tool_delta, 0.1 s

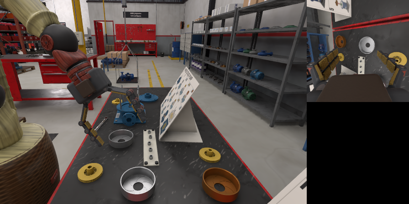R -83 245 405, 53 83 -15, -85 52 -10, 127. Camera 435, 0 36 93, 100 -1 0

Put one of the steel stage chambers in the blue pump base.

R497510517500500500500
